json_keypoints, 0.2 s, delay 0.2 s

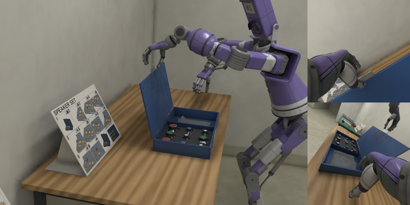R 409 -38 152, 11 14 -98, 60 78 17, 85, tips 15 -3 125, 21 97 125, 4 97 125, -12 97 121. L 704 237 366, 21 -5 -98, -96 20 -22, 45, tips 15 -17 125, 21 -77 125, 4 -77 125, -13 -77 122. Base. Camera 648 2037 771, 2 -95 -32, -100 -4 4
{"right": {"points": [396.1, -54.7, 270.6, 377.6, -79.3, 143.3, 440.1, 3.0, 161.6], "thumb": [14.8, -3.1, 124.6], "index": [21.3, 96.9, 125.4], "middle": [3.5, 96.9, 125.1], "ring": [-12.4, 97.1, 121.2]}, "left": {"points": [679.0, 243.2, 482.9, 673.5, 243.6, 358.7, 735.3, 230.7, 372.7], "thumb": [14.9, -16.9, 124.7], "index": [21.0, -76.5, 125.4], "middle": [4.1, -76.6, 125.3], "ring": [-12.6, -77.3, 121.6]}, "base": [0.0, 0.0, 0.000]}

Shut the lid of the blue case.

{"right": {"points": [396.2, -54.7, 270.5, 377.7, -79.1, 143.2, 440.2, 3.1, 161.6], "thumb": [14.9, -2.6, 124.6], "index": [21.2, 96.3, 125.3], "middle": [3.6, 96.5, 125.1], "ring": [-12.4, 97.3, 121.1]}, "left": {"points": [679.6, 242.2, 478.6, 674.2, 242.9, 354.6, 735.1, 230.2, 368.2], "thumb": [15.0, -18.8, 124.7], "index": [21.0, -75.5, 125.3], "middle": [4.1, -75.6, 125.3], "ring": [-12.6, -76.3, 121.6]}, "base": [0.2, 0.1, 0.000]}
